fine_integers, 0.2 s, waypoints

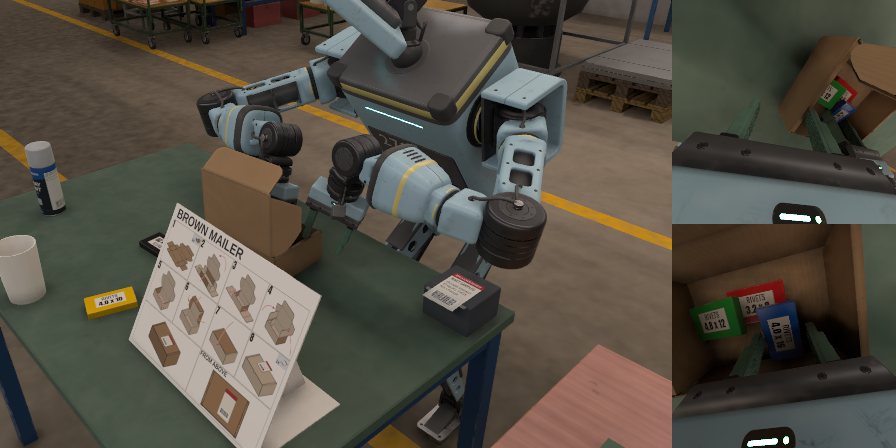R 484 -91 28, 32 6 -95, 17 -98 0, 58. L 449 66 68, 14 -30 -94, 44 -84 33, 63. Base. Camera 1154 882 727, -58 -64 -50, -74 67 0
48363,-9088,2772,-30571,-2672,-5032,5814,44854,6607,6794,27291,6716,928,6348,0,0,0

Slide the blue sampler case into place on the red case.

48438,-9021,2373,-30567,-2666,-5031,5814,44712,6660,6168,27497,6747,746,6276,-3,-1,3
